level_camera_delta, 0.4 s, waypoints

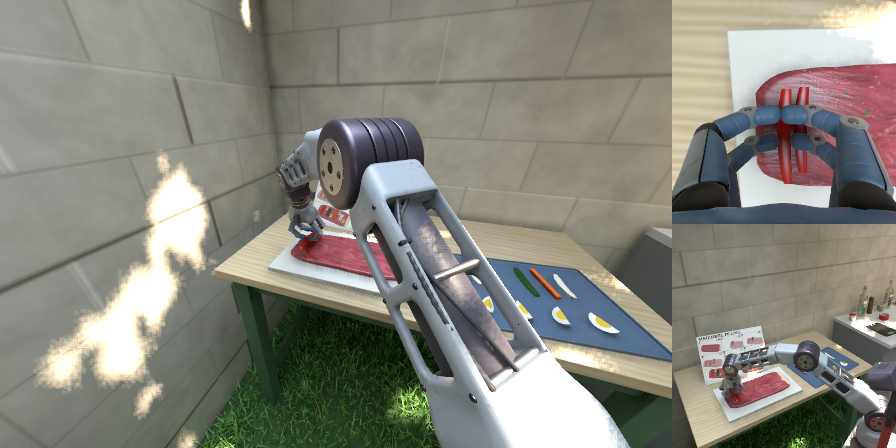R -94 403 693, 10 95 30, 95 -1 -31, 0, tips 18 -10 128, 18 5 127, -18 14 131, -18 -14 131. Base. Camera 460, 0 46 89, 100 0 0

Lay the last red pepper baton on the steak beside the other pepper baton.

R500508500500500500500t500500500i500500500m500491495r500510495 B500500500
